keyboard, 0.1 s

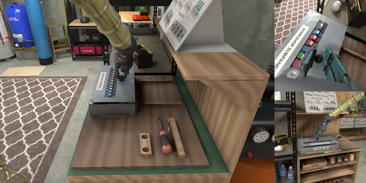R -78 429 924, -15 81 57, 98 3 22, 25. Camera 558, 0 50 86, 100 -1 0

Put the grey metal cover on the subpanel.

> f3 x12
